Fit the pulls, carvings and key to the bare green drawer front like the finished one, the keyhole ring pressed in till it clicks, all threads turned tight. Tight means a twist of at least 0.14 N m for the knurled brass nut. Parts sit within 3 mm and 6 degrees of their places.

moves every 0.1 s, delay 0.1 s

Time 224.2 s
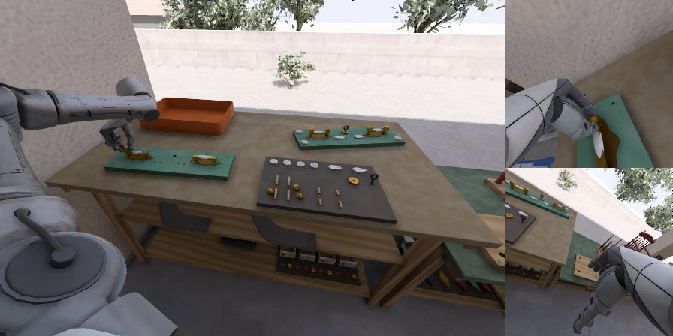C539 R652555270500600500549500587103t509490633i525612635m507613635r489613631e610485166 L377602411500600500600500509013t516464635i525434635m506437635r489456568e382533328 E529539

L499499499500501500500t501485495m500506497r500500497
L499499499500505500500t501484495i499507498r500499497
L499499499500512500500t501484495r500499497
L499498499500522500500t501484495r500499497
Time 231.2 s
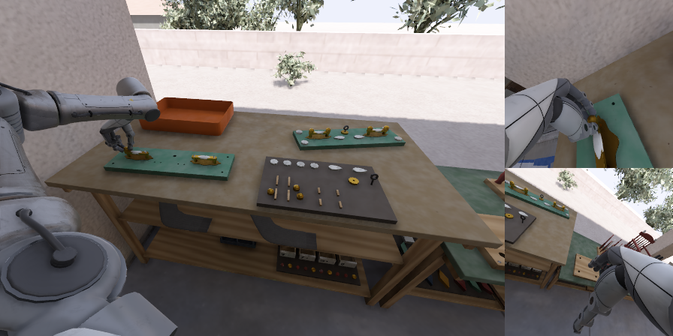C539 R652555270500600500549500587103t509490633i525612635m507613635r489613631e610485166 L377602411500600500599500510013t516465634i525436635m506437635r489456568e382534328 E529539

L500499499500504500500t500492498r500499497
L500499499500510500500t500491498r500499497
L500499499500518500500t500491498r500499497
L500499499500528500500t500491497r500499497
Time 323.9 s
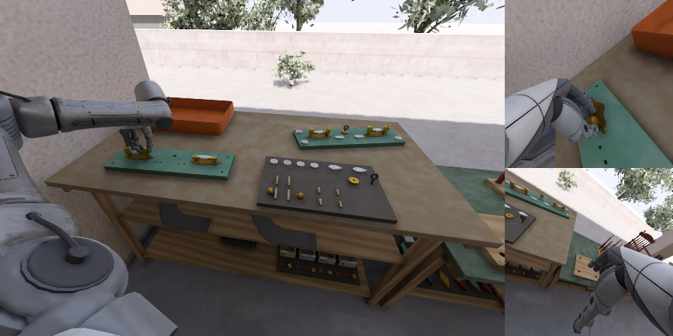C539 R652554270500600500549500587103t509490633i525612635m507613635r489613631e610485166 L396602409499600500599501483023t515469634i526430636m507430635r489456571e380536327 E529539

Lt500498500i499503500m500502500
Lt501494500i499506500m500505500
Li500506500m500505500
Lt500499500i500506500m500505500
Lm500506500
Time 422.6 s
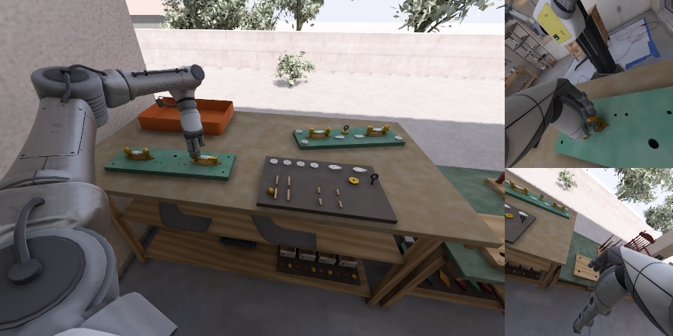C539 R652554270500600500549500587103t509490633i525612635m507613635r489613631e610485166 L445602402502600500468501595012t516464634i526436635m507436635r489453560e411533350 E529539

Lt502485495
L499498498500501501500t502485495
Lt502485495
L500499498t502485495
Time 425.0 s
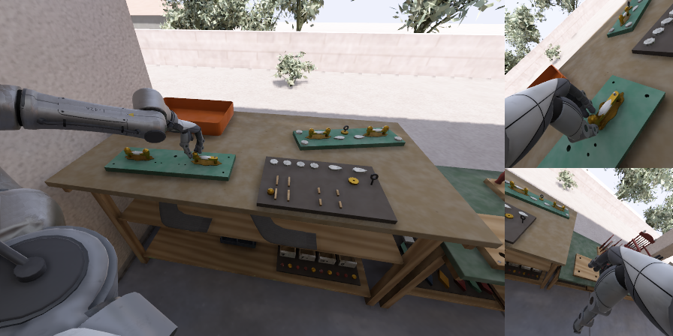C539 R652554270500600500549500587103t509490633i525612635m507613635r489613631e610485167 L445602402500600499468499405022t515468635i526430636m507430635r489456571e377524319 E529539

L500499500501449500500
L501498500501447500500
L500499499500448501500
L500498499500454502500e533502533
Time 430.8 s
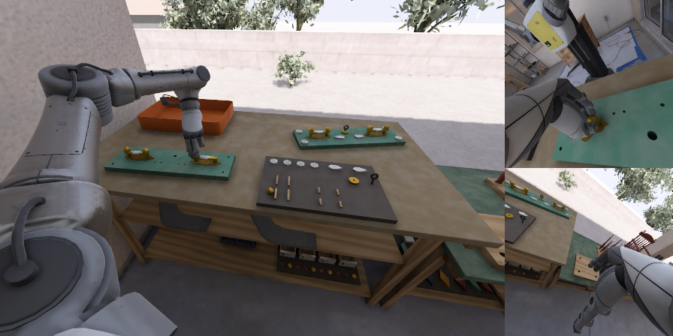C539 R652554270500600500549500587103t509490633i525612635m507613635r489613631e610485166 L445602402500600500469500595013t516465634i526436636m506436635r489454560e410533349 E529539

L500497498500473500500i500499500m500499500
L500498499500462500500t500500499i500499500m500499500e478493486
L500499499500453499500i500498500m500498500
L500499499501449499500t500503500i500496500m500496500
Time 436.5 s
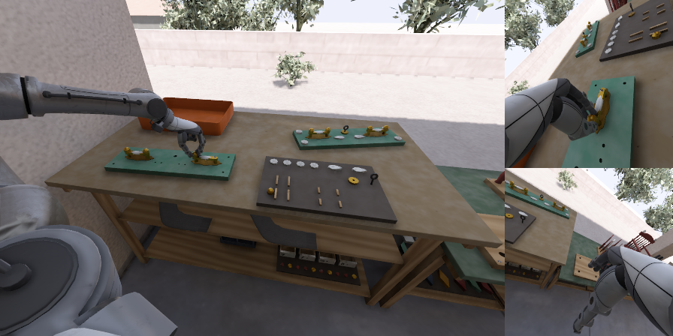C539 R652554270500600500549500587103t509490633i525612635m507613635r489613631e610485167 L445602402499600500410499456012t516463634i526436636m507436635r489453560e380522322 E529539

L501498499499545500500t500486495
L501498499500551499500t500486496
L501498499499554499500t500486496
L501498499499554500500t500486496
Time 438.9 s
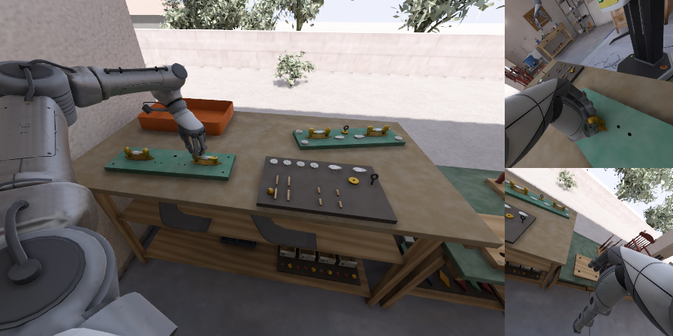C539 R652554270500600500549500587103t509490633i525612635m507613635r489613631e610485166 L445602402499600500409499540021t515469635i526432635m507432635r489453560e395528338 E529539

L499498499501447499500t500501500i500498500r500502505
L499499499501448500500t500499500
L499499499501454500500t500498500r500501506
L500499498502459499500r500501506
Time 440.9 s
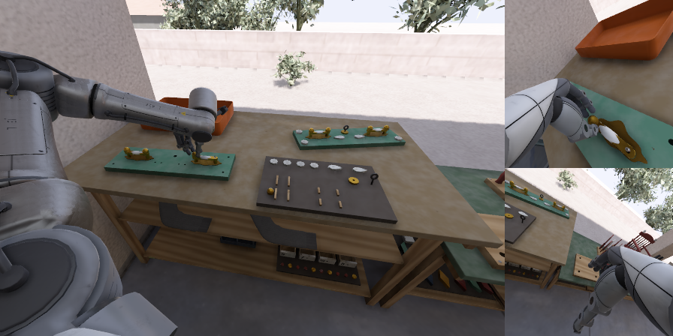C539 R652554270500600500549500587103t509490633i525612635m507613635r489613631e610485166 L445602402500600500584500446022t515469635i526430635m507430635r489456571e396526339 E529539

L500499499500496500500
hold
hold
Lt500498500i500501500m500501500
Lt501494500i500505500m500505500
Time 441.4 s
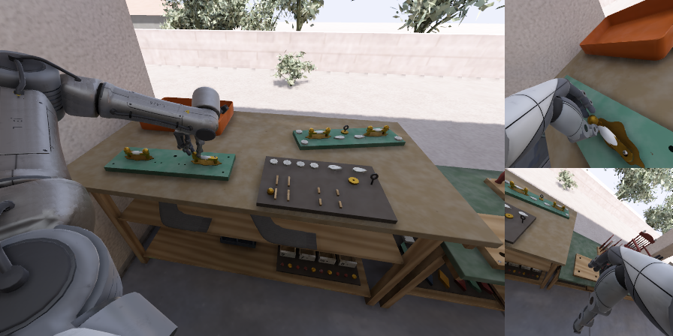C539 R652554270500600500549500587103t509490633i525612635m507613635r489613631e610485166 L445602402500600500586500449022t515469635i526430635m507430635r489456571e397526340 E529539

hold
Lt501494500i500505500m500505500
L499500499t500500499i500505500m500501500
Lt500497499i499502500m500501499
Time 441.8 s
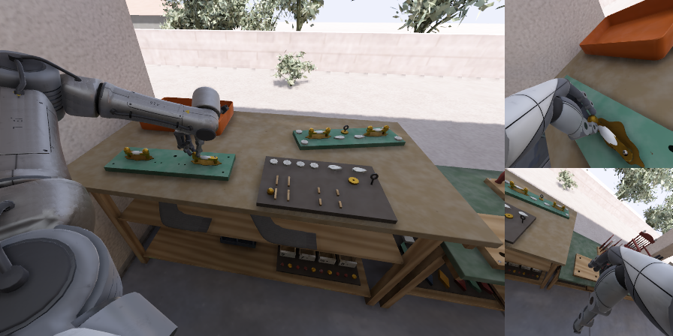C539 R652554270500600500549500587103t509490633i525612635m507613635r489613631e610485166 L445602402500600500586500449014t516465635i526435636m507434636r489456571e397526340 E529539

Lt501491498i499502499m500504498r500500499
Lt502486496i499504498m500506498r500500497
Lt501487496m500505498
Lt501487496i499505498m500505498r500500497
Lt501487496m500506498r500500497
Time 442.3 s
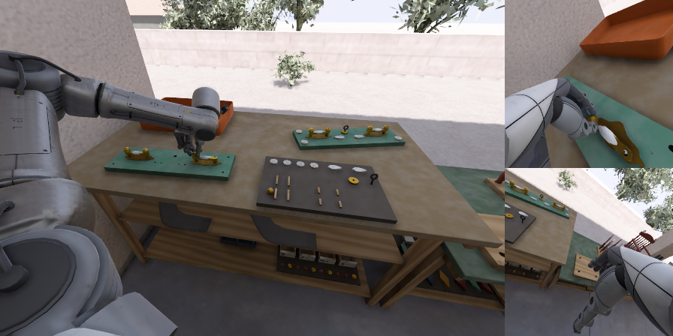C539 R652554270500600500549500587103t509490633i525612635m507613635r489613631e610485166 L445602402500600500586500449012t516464634i526436635m507435635r489456568e397526340 E529539

L499499500500505500500t501486496r500500497
L499499500500511500500t501485495i498506498m499507497r500500497
L499499499500521500500t501484495r500499497
L499499499500531500500t501484495r500499497
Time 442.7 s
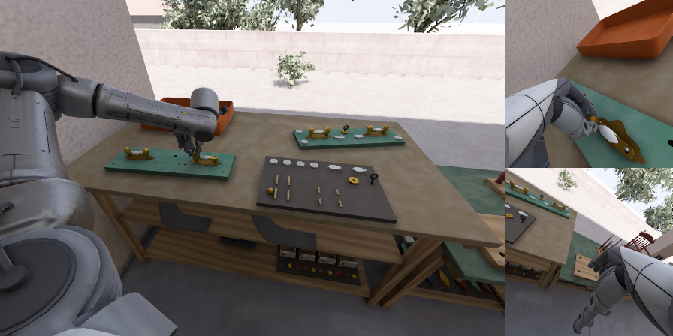C539 R652554270500600500549500587103t509490633i525612635m507613635r489613631e610485166 L445602402500600500580500440012t516464634i525436635m506435635r489456565e393526337 E529539

L499499500500541500500t501484495i499507498r500499497
L498499500500549499500t501484495
L498499499500553499500t501484495r500499498
L499499499501553499500t501484495i499506498
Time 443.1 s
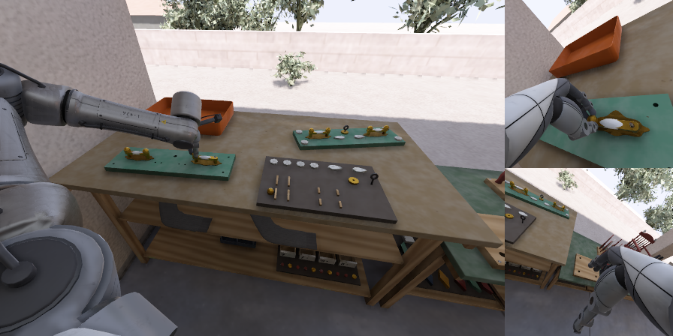C539 R652554270500600500549500587103t509490633i525612635m507613635r489613631e610485166 L445602402499600499529499404012t516464634i526436635m506436635r489455561e382525325 E529539

L499499500501550499500t501484495r499499499
L499499500500547499500t501484495
L499500500500544499500t501484495r500499500
L499499500500540499500t501484495i499507498
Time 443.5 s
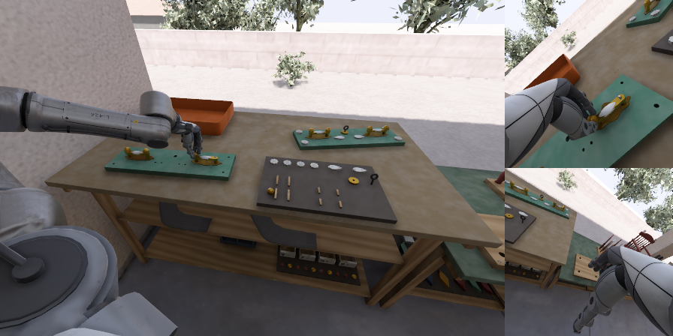C539 R652554270500600500549500587103t509490633i525612635m507613635r489613631e610485167 L445602402499600499458499409012t516464634i526436635m506436635r489454560e377523318 E529539

L499499500500537499500t500484495
L499500500500536499500t500485496e509497511
L500500500500536499500t500485495
L500499500500537500500t500485495
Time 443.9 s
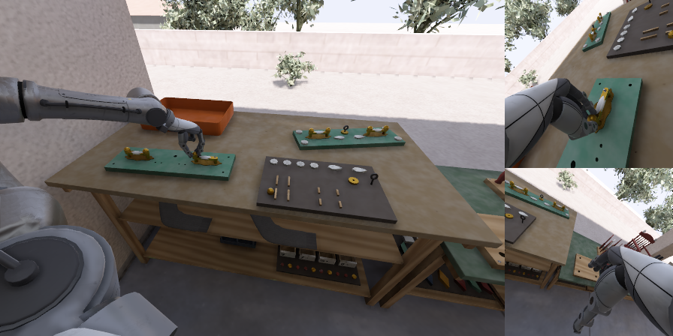C539 R652554270500600500549500587103t509490633i525612635m507613635r489613631e610485167 L445602402499600500417499444011t516463634i526436636m506436635r489453560e379522321 E529539

L501499500500542500500t500485495i498508497
L501499500499548499500t500486496
L501499499499553499500t500486495
L501499499499554500500t500485495m501506498
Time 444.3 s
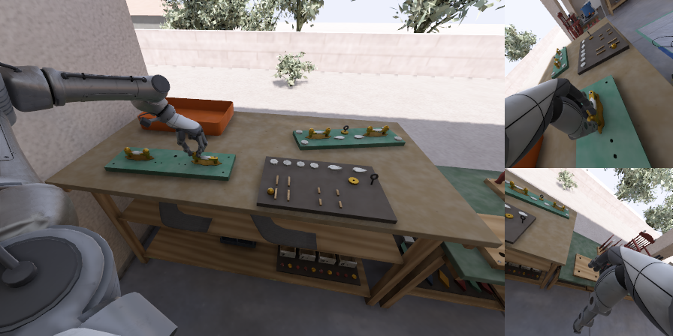C539 R652554270500600500549500587103t509490633i525612635m507613635r489613631e610485166 L445602403500600501400500505011t516463634i526435635m506436635r489453560e389526333 E529539

L502499499499554500500t500485495
L502499498499554500500t500486495e543515534
L501499498499550500500t500485495
L501499499499543501500t500484495e536508522
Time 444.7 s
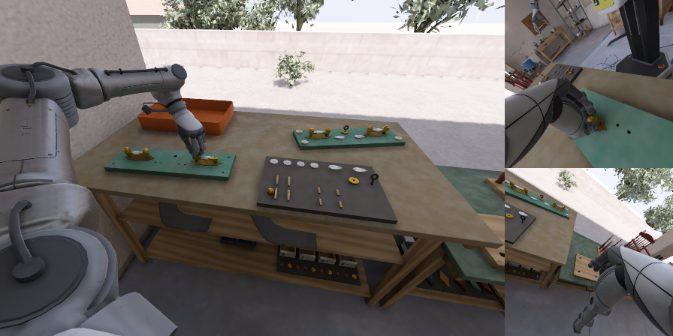C539 R652554270500600500549500587103t509490633i525612635m507613635r489613631e610485166 L445602402501600501433500574012t516464634i526435635m507436635r489453560e404532346 E529539

L501499498500533501500t500484496m500505498
L500498498500523501500t499485495e518500509
L499498498499514501500t499485495m500503498
Lt499485495
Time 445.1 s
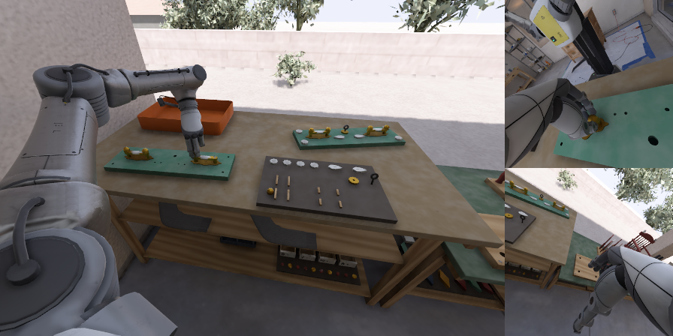C539 R652554270500600500549500587103t509490633i525612635m507613635r489613631e609484166 L445602402501600500470500595011t516463634i526435635m507437635r489453560e411533350 E529539

L500499498t499485495
Lt499486496
Lt499486496i498510497
Lt499486496
Lt499487496i498509497
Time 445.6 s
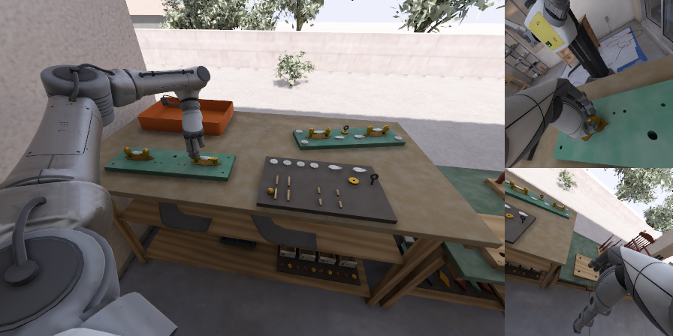C539 R652554270500600500549500587103t509490633i525612635m507613635r489613631e610485166 L445602402500600499472501596011t516463634i526435636m507436635r489453560e412533350 E529539

L500498498501498500500t499494498i499505498m500502499
L500497498501493500500t500501500i500501500m500501500
L500497499500485499500i500499500m500499500
L500498499500477499500t500501500
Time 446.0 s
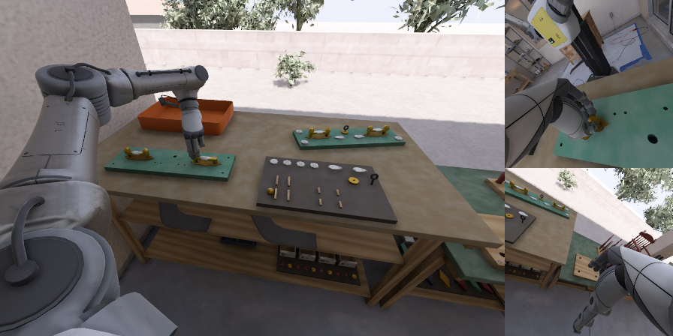C539 R652554270500600500549500587103t509490633i525612635m507613635r489613631e610485166 L445602402500600500461500592014t516465635i526433636m507436635r489453560e409533349 E529539

L500499499500468500500i500499500m500499500
L500499499500460500500t500501500i500499500m500498500e475491483
L499499499500455499500t499504500i500496500m500496500
L499498498501454499500i500497500
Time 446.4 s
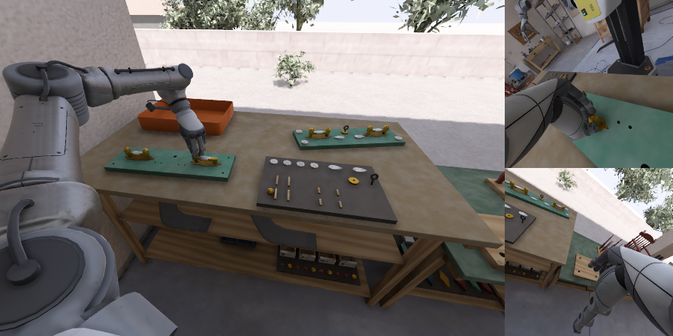C539 R652554270500600500549500587103t509490633i525612635m507613635r489613631e610485166 L445602402500600500418500557018t516467635i526431636m507433635r489453560e399529342 E529539

L499498498501458499500r500501501
L500498499501464499500r500502505
L500499499500472499500i500501499m500499500r500503507
L500500499500481499500r500502507
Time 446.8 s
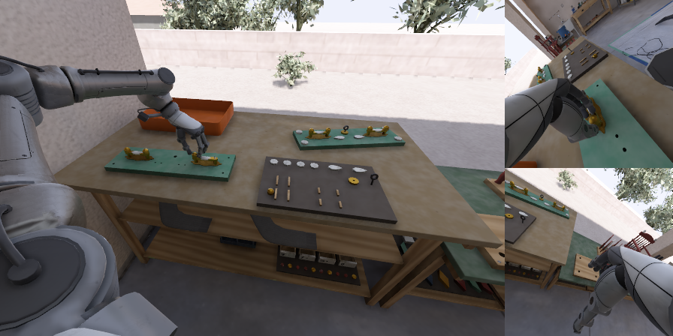C539 R652554270500600500549500587103t509490633i525612635m507613635r489613631e610485166 L445602402500600500400500508023t515469635i526430636m507431635r489456565e388526332 E529539

L500501499501488500500r500501506
L500500499501492500500
L500499498500495500500
Lr500500501
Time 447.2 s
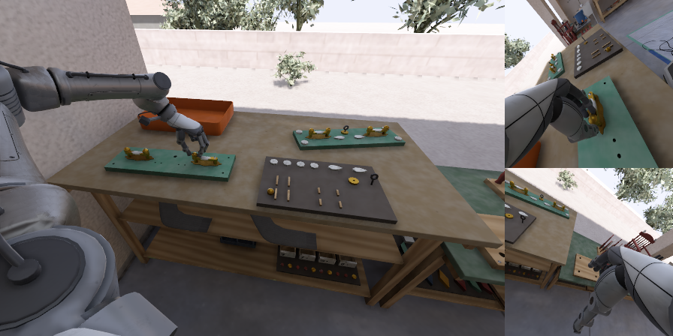C539 R652554270500600500549500587103t509490633i525612635m507613635r489613631e610485166 L445602402500600500400500494023t515469635i526430635m507430635r489457571e385525329 E529539

hold
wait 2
L499499498
hold
L500499498
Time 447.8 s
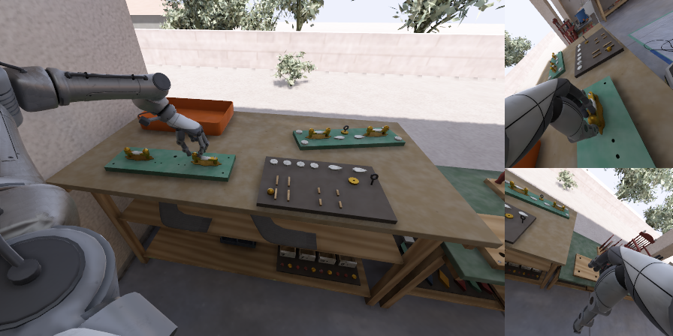C539 R652554270500600500549500587103t509490633i525612635m507613635r489613631e610485166 L445602402500600500400500493023t515469635i526430635m507430635r489457571e385525329 E529539

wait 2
Lt501497499m500501500
Lt501494499i499504500m500505500
Lt501495500
Lt500501500i500504500m500505500
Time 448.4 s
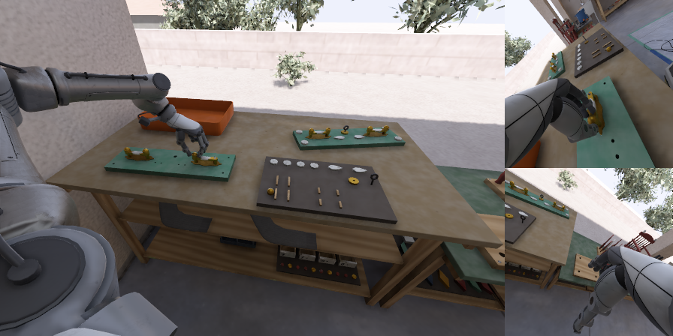C539 R652554270500600500549500587103t509490633i525612635m507613635r489613631e610485166 L445602402500600500400500493018t516467634i526433635m507433635r489457571e385525329 E529539

Li500504500m500505500
Li500504500m500499500
Li500504500m500499499
Lt500494499i500501499m500503498
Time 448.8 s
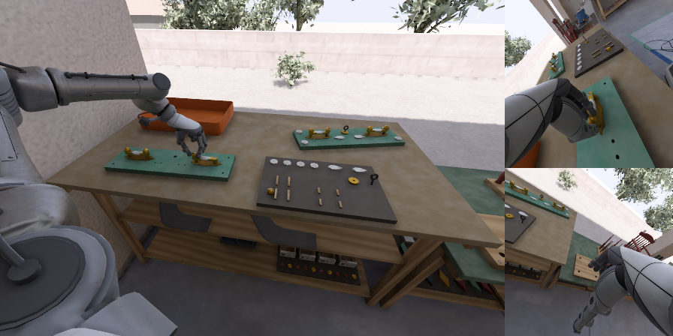C539 R652555270500600500549500587103t509490633i525612635m507613635r489613631e610485166 L445602402500600500400500493017t515468634i526436635m507435636r489457571e385525329 E529539

Lt501490497i499503498m500506498r500500497
Lt500493499i499502499m500504499
Lt500493498i499503499m500504499r500500497
Lt500492498i499504499m500505498r500500497
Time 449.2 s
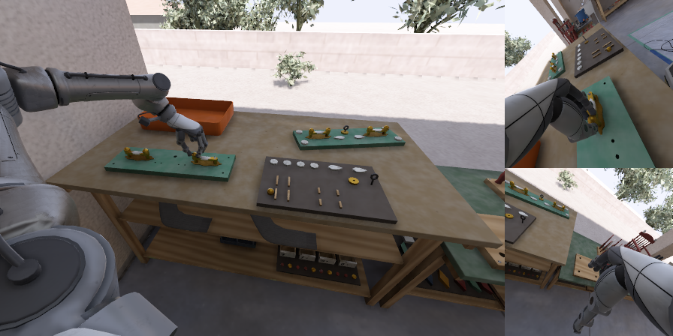C539 R652554270500600500549500587103t509490633i525612635m507613635r489613631e610485166 L445602402500600500400500493014t516466634i526436635m507436635r489457568e385525329 E529539

L500499499501501500500t500491498m500506498r500500497
L500499499501505500500t500491498r500500497
L500499499500510500500t500491498r500499497e509500509
L500499499500519500500t500492498r500499497
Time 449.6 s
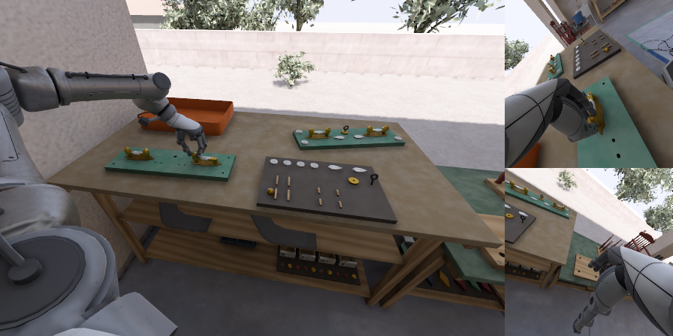C539 R652554270500600500549500587103t509490633i525612635m507613635r489613631e610485166 L445602402500600500400500501014t516466634i525436635m507437635r489456564e386525330 E529539

L500499499500528500500t500492498r500499497
L500499499499538500500t500492497i499505498r500499498
L500499499499544500500t500492497r500499498
L500499499500546500500t500491498i499507498r500498499e537511530
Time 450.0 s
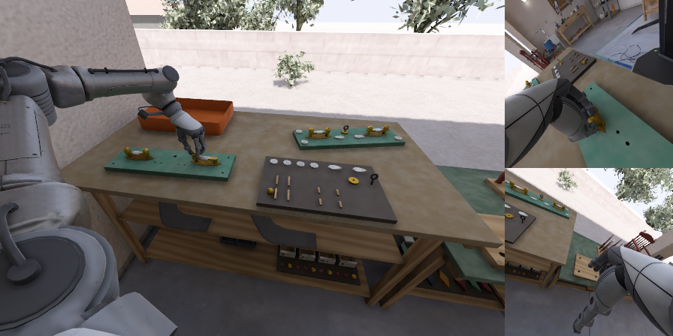C539 R652554270500600500549500587103t509490633i525612635m507613635r489613631e610485166 L445602402501600500414501551012t516465633i525435635m507439635r489455561e396529340 E529539

L499499498500546501500t500490498
L499499497500541501500t500489497i499509497
L499500498500534501500t500490497i499510497
L499500498500525501500t500489497i498512496m500501500
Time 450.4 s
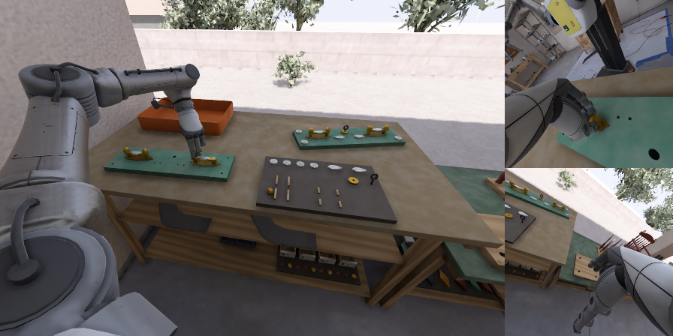C539 R652554270500600500549500587103t509490633i525612635m507613635r489613631e609484166 L445602402501600500458500591009t516463633i526434636m507442633r489453560e408533348 E529539

L498500499500517501500t499489497i498512497e514501507
L498500499500509501500t499489497
Lt499489497i499513496m500499501
Lt499491497m500502499
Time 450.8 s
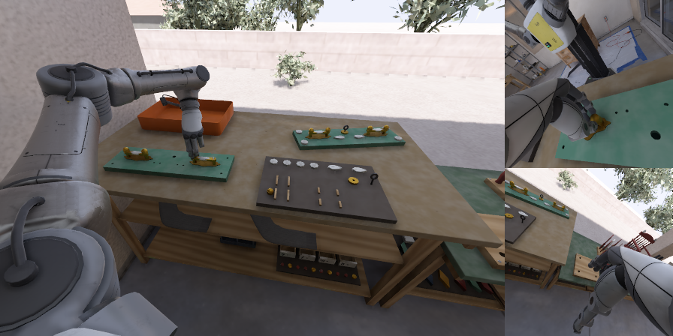C539 R652554270500600500549500587103t509490633i525612635m507613635r489613631e609485166 L445601402501600500473500596009t516463633i526434636m507443633r489453560e411533350 E529539

Lt499491498i498512496
Lt499491497
L499501500500498500500t499493498i498509497
L499500499500494500500t500498499i500503499m500499500
L499500499500488500500t500501500i501500500
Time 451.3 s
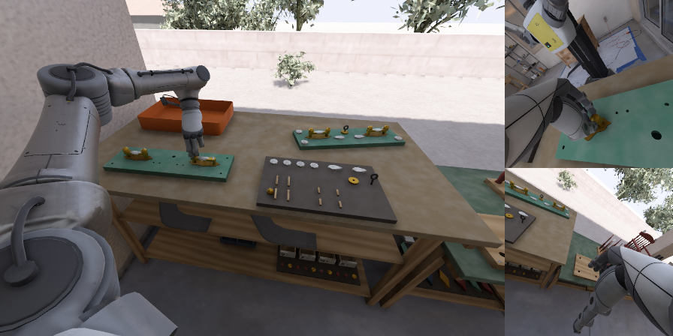C539 R652554270500600500549500587103t509490633i525612635m507613635r489613631e610485166 L445601402501600500472500596007t516463633i526434636m507445632r489453560e410533350 E529539

L499500499500479500500i501499500m500498501
L499499499500470500500t500501500i500499500
L499499499500460500500i500499500m500498500e475492483
L499499499501452500500t500502500i500497500m500496500
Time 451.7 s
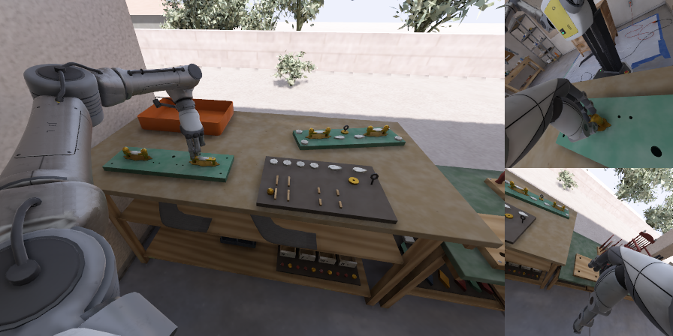C539 R652554270500600500549500587103t509490633i525612635m507613635r489613631e610485166 L445601402500600500441500581012t516465634i527433636m507443633r489453560e403531345 E529539

L499499498501449499500t499505500i500495500m500491501r500501503
L500498498501448499500t499506500i499497499m500490502r500501505
L500498498500448499500t499505500m500492502r500501506e467485466
L500498499501449499500t500502500r500501506
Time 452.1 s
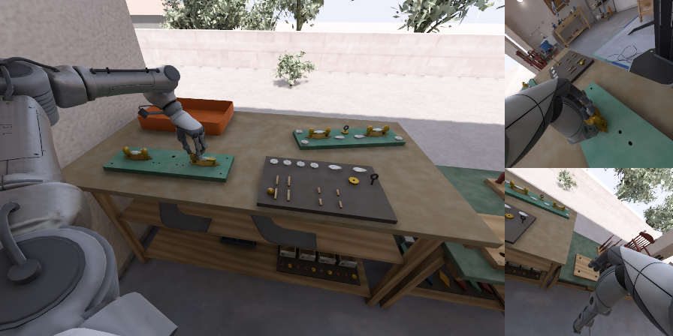C539 R652554270500600500549500587103t509490633i525612635m507613635r489613631e610485166 L445602402498600500402498520024t515471634i526429636m507433634r489454564e388525332 E529539

L500498499501452499500t500499501m500498501r500502505
L500499499501455499500t500497500r500502504
L501499499502458498500i500500501m500499500
L502498498502462498500i500501500
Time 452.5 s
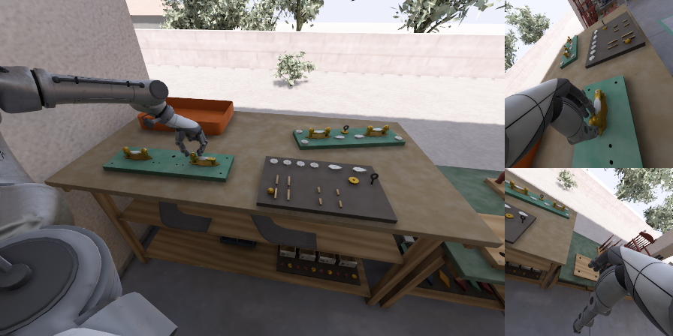C539 R652554270500600500549500587103t509490633i525612635m507613635r489613631e610485166 L444602402498600499411498454025t515470634i526429635m507430635r489457571e379522321 E529539

L502497498502464499500t500499500i500501500
L502498498502463499500
L503498498502462498500
L503498498501461498500
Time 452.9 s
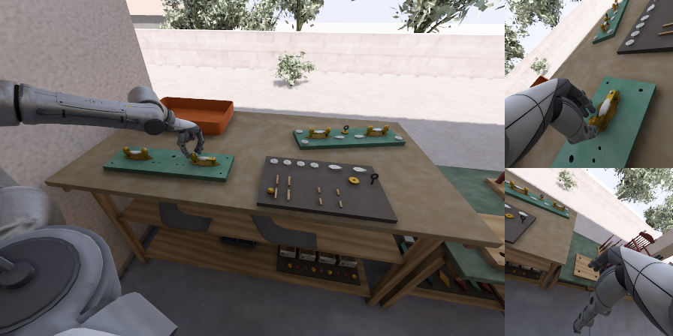C539 R652554270500600500549500587103t509490633i525612635m507613635r489613631e610485166 L444601402498600499448499415025t515471634i526430636m507429635r489457571e376523317 E529539

L503498499501456499500t500498500
L502499499501453500500
L502499499501458500500e517501523
L501499499501465500500t500498500
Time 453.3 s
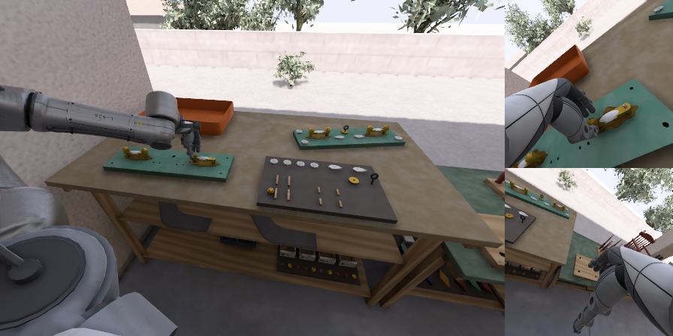C539 R652554270500600500549500587103t509490633i525612635m507613635r489613631e610484166 L445601402499600499510500400024t515470634i526430636m507429635r489457571e381524324 E529539

L501500498501474500500t500499500
L501502497500482500500t500500499
L501502498500489500500
L501501499500493500500t500501500
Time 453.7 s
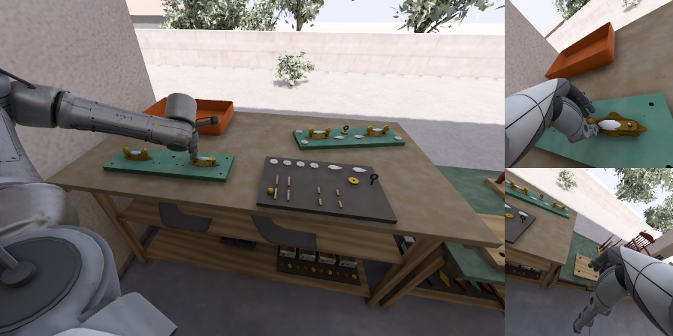C539 R652554270500600500549500587103t509490633i525612635m507613635r489613631e610485166 L445602402500600500543500410023t515469634i526430636m507429635r489457571e385525329 E529539

hold
hold
hold
hold
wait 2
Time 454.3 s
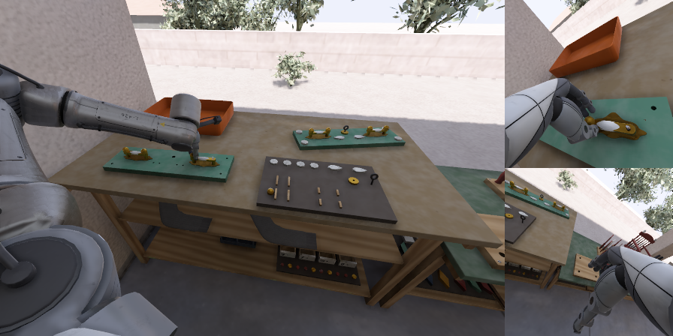C539 R652554270500600500549500587103t509490633i525612635m507613635r489613631e610485166 L445603402500600500547500412024t515470634i526430636m507429635r489457571e386525330 E529539

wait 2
L497499497
L495499496
L496499497
L498499498
hold
